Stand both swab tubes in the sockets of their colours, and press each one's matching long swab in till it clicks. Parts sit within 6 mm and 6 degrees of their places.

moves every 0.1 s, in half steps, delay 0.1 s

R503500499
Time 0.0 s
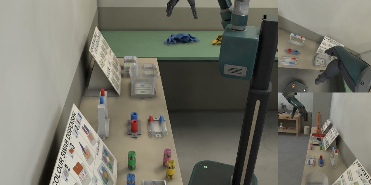C527 R549590608501600500406501533096t515488623i521606624m504606625r487607622l472604602e593555680

B499502500
B497507500
B495515500
B492524500
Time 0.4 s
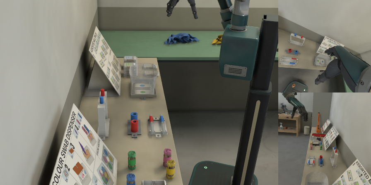C527 R549590606501600500406501533096t515488623i521606624m504606625r487607622l472604602e593555677

B489532500
B486539500
B485545500
B483551500
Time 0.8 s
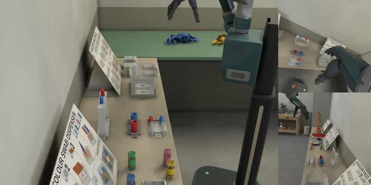C527 R549590589501600500406501533096t515488623i521606624m504606625r487607622l472604602e593555660

B481555499
B479559499
B479562500
B478564500
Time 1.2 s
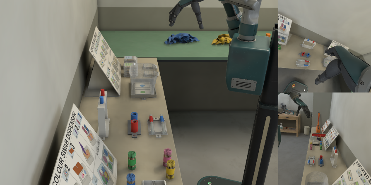C527 R549590564501600500406501534096t515488623i521606624m504606625r487607622l472604602e593555635

B478566500
B477566500
B478565500
B478563500
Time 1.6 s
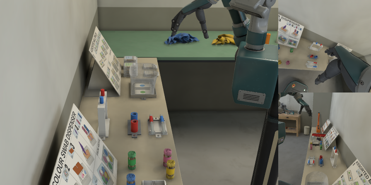C527 R548590531501600500406501534096t515488623i521606624m504606625r487607622l472604602e592555607

B479561499
B480557499
B482552500
B484547500
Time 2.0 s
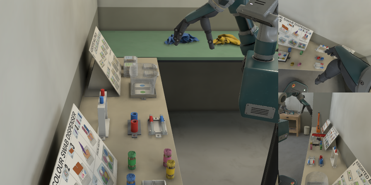C527 R548590509501600500406501534096t515488623i521606624m504606625r487607622l472604602e592555581

B486541500
B488534500
B490527500
B493520500
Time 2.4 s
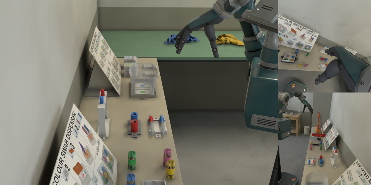C527 R548590492501600500406501534096t515488623i521606624m504606625r487607622l472604602e592555566

B496512500
hold
hold
hold
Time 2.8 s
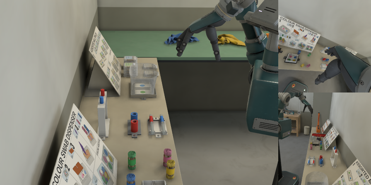C527 R548590490501600500406501534096t515488623i521606624m504606625r487607622l472604602e592555563

hold
hold
hold
E489499
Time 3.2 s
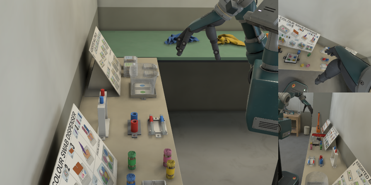C527 R548590491501600500406501534096t515488623i521606624m504606625r487607622l472604602e592555563

E463497
E428494
E395492
E373490
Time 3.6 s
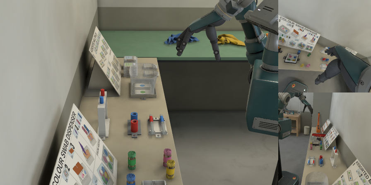C527 R548590491501600500406501534096t515488623i521606624m504606625r487607622l472604602e592555562

E366489
E377490
E405492
E442495
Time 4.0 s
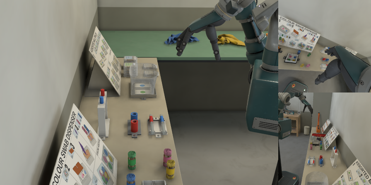C527 R548590491501600500406501534096t515488623i521606624m504606625r487607622l472604602e592555562

hold
hold
hold
hold
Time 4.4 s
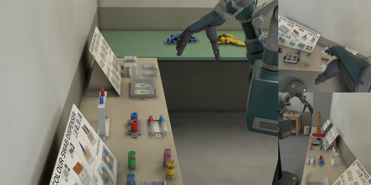C527 R548590491501600500406501534096t515488623i521606624m504606625r487607622l472604602e592555562

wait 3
Rr500498500
Ri501500500m501500500r500475500l501490505
Ri502500500m502500500r501445484l504460505
Ri502500500r502442458l507438483
Rr502464448l506450456
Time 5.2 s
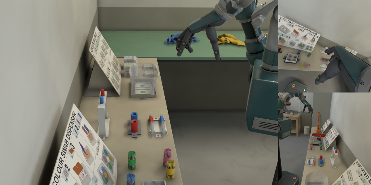C527 R548590491501600500406501534096t515488623i523605624m506606625r488551603l476560605e592555562

Rr501489463l503478457
Rr501499485l500499478
Rl500500494
R501504502t500503501i500494501m500497500r500500499l500501496
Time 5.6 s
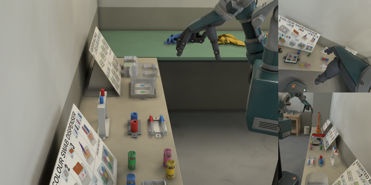C527 R548590491501600500406501534096t515488623i523606624m506606625r490540567l478539563e592555562

R499522518498498501500t500509501i500488501m500491500e507498525
R496542536496496502500t500512501i500486501m500488500e504502550
R493562555495494504500t500512500i501488500m500488500e495512576
R490576567495492504500t500511500i501489500m500488500e487522588
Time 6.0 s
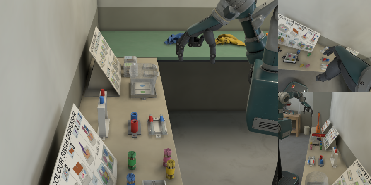C527 R547598497500600498405500531077t515500624i523590626m506594625r490540566l478539560e592556572

R489584572495490504500t500512500i500489500m500488500e489528592
R489584572494490502500t500514500i500489500m501488500e491532591
R490582569494492502500t500512500i500488500m501488500
R489582570495492504500t500510500i500489500m500488500
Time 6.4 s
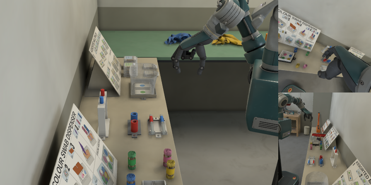C527 R544615512498600494403499525046t515516624i524575626m507578625r490540566l478539560e590562590

R488584568495492504500t500509500i500494500m500489500
R489584570495492504500t500504500i500496500m500495500
R489584570495492504500t500503500m500497500e506556580
R489584570495492504500t500500499e512560580
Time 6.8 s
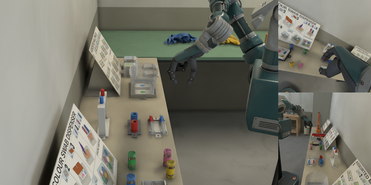C527 R541635529495599489402497518030t515523624i524568626m506569625r490540566l478539560e590573608

R488584568495492504500t500507499i499496499m500495499r500500499l501500498e516566578
R488582568495492504500t500502500i500500499m500499500r501500500l501500500e520574578
R489582570495492504500t500504499i500499499m500498499r500500499l500500499e527580578
R489584570495492504500t500499500i500502500m500502500r500500501l500500501e534584575
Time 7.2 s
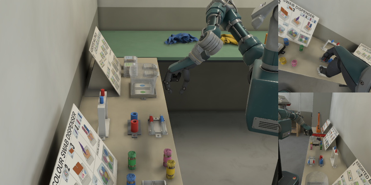C527 R538652544493599485401495512023t515528623i524566625m506566625r490540566l479539559e594588624

R489584570495492504500t500499501e542586569
R487582571495492504500e551586563
R487582573495490504500e561584557
R487582573495490504500
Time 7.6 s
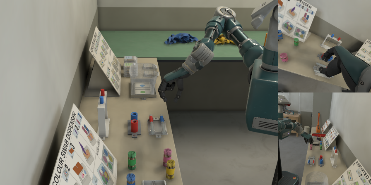C527 R535667557492598480400493507026t515526625i523567625m506568625r490540567l479539560e603605637

R488580575495492504500
R487578573495492504500
R488570568495492504500
R489560561495494504500
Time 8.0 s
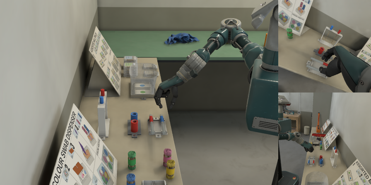C527 R532683572491597476400491501026t515526625i523567625m506568625r490540567l479539560e616619643

R492546547497496503500
R495532530499496503500e519510503
R497514514
hold
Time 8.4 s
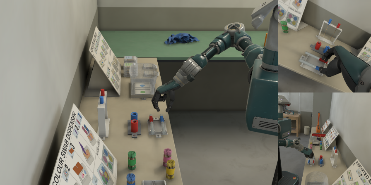C527 R531691580490596474401489498026t515526625i523567625m506568625r490540567l479539560e620622644

R501498497
hold
R501504497
R501522493499500498500
R502542490
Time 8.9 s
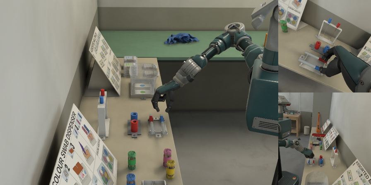C527 R531692579490596474401490498026t515526625i523567625m506568625r490540567l479539560e620623644

R502552490
R501548493t500505500i500499501m500497501
R502540495t500507500i500497501m500496501
R501532497i500496500m500495500
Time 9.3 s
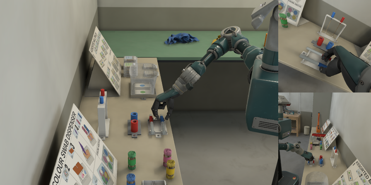C527 R531702578491596474401490498021t515530625i523566626m506565626r490540567l479539560e617628644

R501520497t500506500i500494500m500494500
R501508497t500505500i500494500m500494500
Rt500500499i500494500m500494500
Ri500494499m500499499
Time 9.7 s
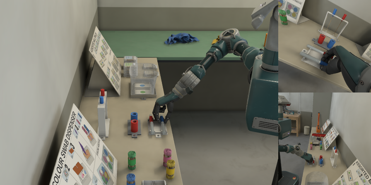C527 R531705578491596473401490498012t515532625i524559626m507559626r490540567l479539560e616630644

Rt500507498i500498499m500497498r500500499l500500499
Rt501513497i500498499m500496498r500500497l500500498
Rt501517496i499496498m499495498l501500497
Rt501514496m499494498r500500497
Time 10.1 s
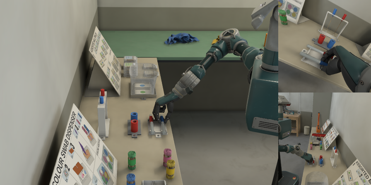C527 R531705578491596474401490498010t515535625i524560626m507559626r490540564l479539558e616630644

Ri499494498m499493497r500500497l501501497
R501498497r500500497
Rr500500497l500500498
Rr500500497l500500498
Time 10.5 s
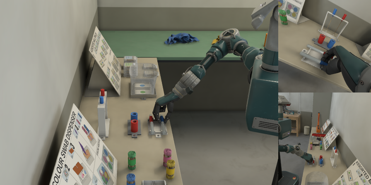C527 R531705578491596474401490498010t515535625i524560625m506559626r490540561l479540555e616630644

hold
Rr500501497l500501498
R501492497
R503482497
R503466497r499501499l500501498e506474499
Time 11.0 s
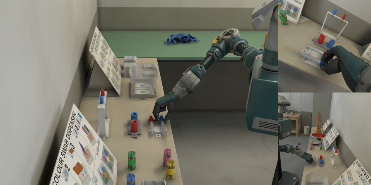C527 R531704578491596474401490498010t515535625i524560625m506559626r490541557l478541552e617629644

R501452497e512466502
R499448498
R501456497r500502499
R501472497
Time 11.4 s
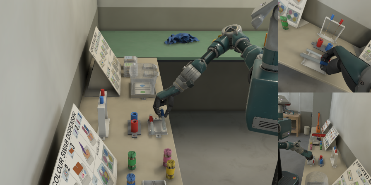C527 R531695578491596474401490498009t515535625i524560625m506559626r490541556l478542551e619623644

hold
hold
R500498496502498499500
R497490497509498501500
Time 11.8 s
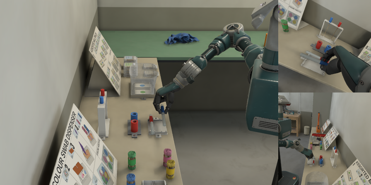C527 R531692578491596474401490498009t515535625i524560625m506559626r490543556l478542551e619622644

R492478497519496503500
R487468495528496505500
R484464494535494507500
R483462492537492506500
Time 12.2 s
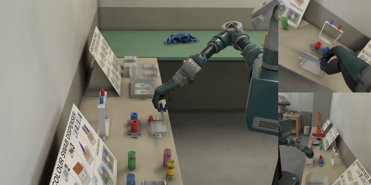C527 R529688578489599488401488494009t515535625i524560625m506559626r490543556l478542551e613618643

R485462489537492506500
R486462487538494508500e455458480
R486464487538494508500e449456472
R485468485537494506500t502513496i498493497
